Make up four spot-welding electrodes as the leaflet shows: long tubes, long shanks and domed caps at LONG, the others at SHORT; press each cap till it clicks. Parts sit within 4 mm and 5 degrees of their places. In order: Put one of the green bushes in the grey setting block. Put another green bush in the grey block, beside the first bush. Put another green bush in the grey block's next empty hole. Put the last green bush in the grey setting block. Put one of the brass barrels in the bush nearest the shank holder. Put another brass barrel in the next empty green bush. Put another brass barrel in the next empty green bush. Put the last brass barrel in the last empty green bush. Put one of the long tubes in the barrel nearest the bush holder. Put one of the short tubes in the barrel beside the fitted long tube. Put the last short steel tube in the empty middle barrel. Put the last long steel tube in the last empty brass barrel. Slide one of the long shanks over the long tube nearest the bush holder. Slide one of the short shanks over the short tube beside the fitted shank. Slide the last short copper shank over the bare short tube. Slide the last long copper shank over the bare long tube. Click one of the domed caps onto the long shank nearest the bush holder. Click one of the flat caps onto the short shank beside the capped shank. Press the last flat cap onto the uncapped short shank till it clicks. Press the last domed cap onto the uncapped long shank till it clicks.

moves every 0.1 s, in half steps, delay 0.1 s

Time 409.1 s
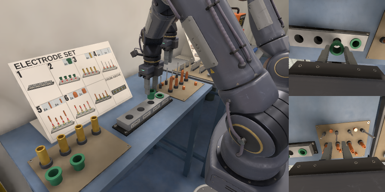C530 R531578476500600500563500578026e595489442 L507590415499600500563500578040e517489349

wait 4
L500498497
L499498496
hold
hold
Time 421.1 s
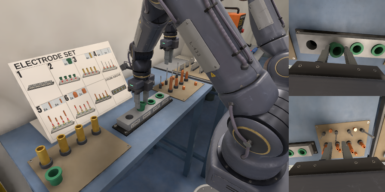C530 R532578477500600500563500578026e595489442 L497599403499600501564500577040e512491343

L492516483
L492504483
L492490483
L492476483
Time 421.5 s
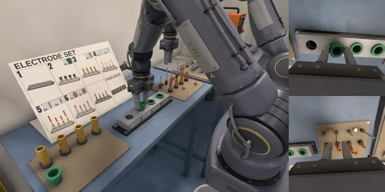C530 R531579477500600500563500578026e595489442 L497599403501600502563498577040e512491342

L493466485
L499462493
L503468500
L504474502
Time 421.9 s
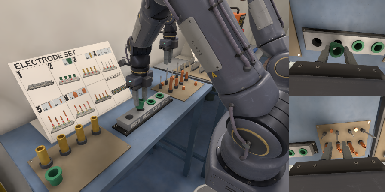C530 R531578476500600500563500578026e595489442 L495593400500600500563500578040e514488340

L503484500
hold
hold
hold
hold
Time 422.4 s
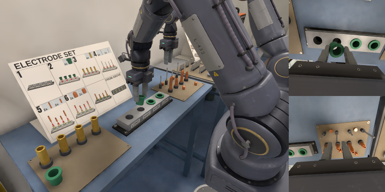C530 R531578476500600500563500578026e595489442 L496590401500600500563500578040e515487339

L502500499491500489500
L503502498484500479500
L503504498482500476500
L504504495482500476500e468538527
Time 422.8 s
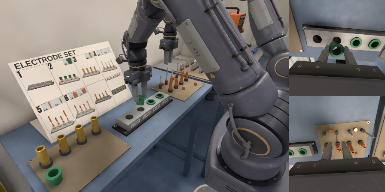C530 R531578476500600500563500578026e595489442 L496591401512599491563500578040e511491343

L505502496480500478500
L505502496480500478500
L503502498482500476500
L503502498484500479500
